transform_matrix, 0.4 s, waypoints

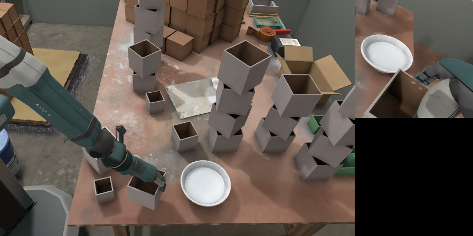R 620 215 935, -4 19 -98, 100 7 -3, 91, tips 15 -6 124, 21 100 125, 4 100 125. Base. Camera 831 -154 1709, -23 63 -74, 91 42 8
matrix: -0.063 0.997 -0.040 0.620 0.980 0.069 0.187 0.215 0.190 -0.027 -0.981 0.935; gripper: 0.091; thumb: 0.015 -0.006 0.124; index: 0.021 0.100 0.125; middle: 0.004 0.100 0.125
base: 0.000 0.000 0.000

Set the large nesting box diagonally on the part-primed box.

matrix: -0.058 0.997 -0.042 0.600 0.979 0.065 0.194 0.226 0.196 -0.030 -0.980 0.959; gripper: 0.076; thumb: 0.017 0.029 0.125; index: 0.021 0.078 0.128; middle: 0.004 0.088 0.126
